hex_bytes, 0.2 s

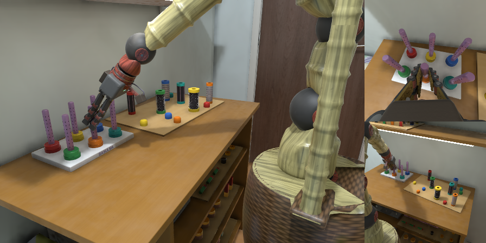R -280 288 776, -61 78 14, 25 2 97, 16. Camera 390, 0 36 93, 100 1 0

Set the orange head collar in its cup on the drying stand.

800800800800800800C0A
